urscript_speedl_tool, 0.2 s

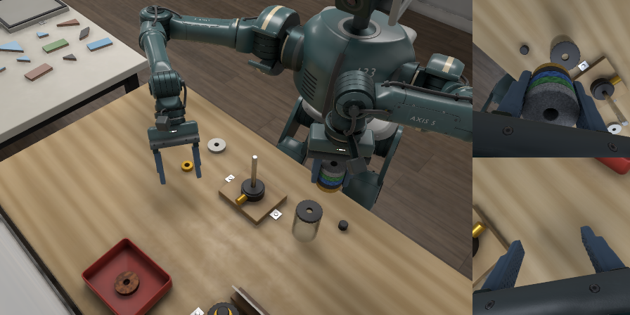R -124 738 609, 14 79 -59, -97 1 -23, 72. L 189 628 514, -1 100 0, -99 -1 16, 49. Base. Camera 1639, 1 74 67, 100 -1 0

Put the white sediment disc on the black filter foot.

speedl(in_tool([-0.157, -0.147, -0.107, 0.35, -0.02, -0.46]), a=5) # right
rq_move(88) # right
speedl(in_tool([0.000, 0.000, 0.000, 0.00, 0.00, 0.00]), a=5) # left
rq_move(155) # left
set_base([0.000, 0.000, 0.00])
